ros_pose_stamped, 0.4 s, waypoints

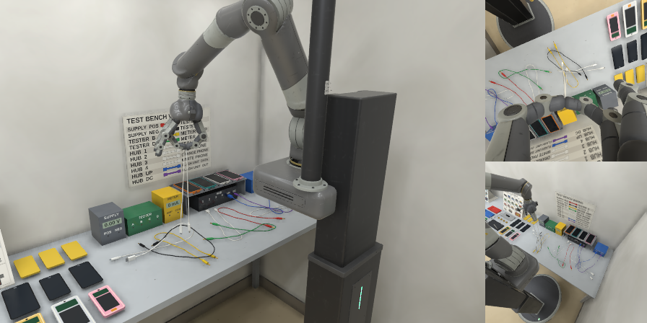R 439 218 406, 3 7 -100, 40 91 7, 0, tips 0 -13 159, 30 94 176, 0 6 159, -30 95 176. Base. Camera -559 854 721, 71 -64 -30, -67 -74 1
pose: {position: {x: 0.4391, y: 0.2183, z: 0.4058}, orientation: {x: 0.206, y: 0.978, z: 0.035, w: 0.008}}
gripper: {position: 0.0000}
thumb: {thumb_x: 0.0000, thumb_y: -0.0128, thumb_z: 0.1590}
index: {index_x: 0.0303, index_y: 0.0944, index_z: 0.1762}
middle: {middle_x: 0.0000, middle_y: 0.0055, middle_z: 0.1593}
ring: {ring_x: -0.0303, ring_y: 0.0946, ring_z: 0.1763}
base: {forward: 0.0000, left: 0.0000, turn_left: 0.000}

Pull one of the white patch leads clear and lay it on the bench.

pose: {position: {x: 0.5294, y: 0.2162, z: 0.4040}, orientation: {x: 0.206, y: 0.978, z: 0.035, w: 0.008}}
thumb: {thumb_x: 0.0000, thumb_y: 0.0018, thumb_z: 0.1492}
index: {index_x: 0.0303, index_y: 0.0949, index_z: 0.1766}
middle: {middle_x: 0.0000, middle_y: -0.0146, middle_z: 0.1455}
ring: {ring_x: -0.0303, ring_y: 0.0942, ring_z: 0.1764}
